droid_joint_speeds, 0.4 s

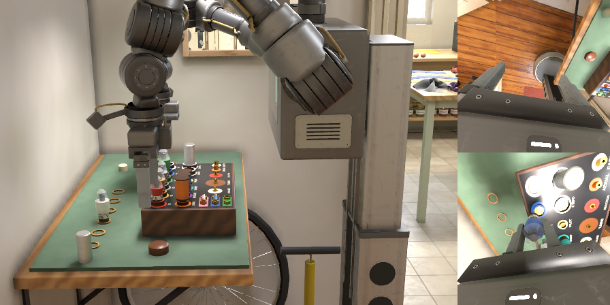R joints 112 41 -120 126 -68 4 -98, 435 -280 180, 2 0 -100, -100 0 -2, 36. L joints 141 -14 137 134 37 19 162, 387 358 274, 0 0 -100, 0 -100 0, 110. Torso joints 801. Base. Camera 247 1381 644, 0 -96 -29, -100 1 -2

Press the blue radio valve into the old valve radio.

[-0.09, 0.03, -0.02, 0.08, 0.02, -0.14, 0.05, 0.77, 0.01, 0.00, 0.00, 0.01, 0.00, -0.01, -0.01, 0.00, 0.000, 0.000, 0.000, 0.000]
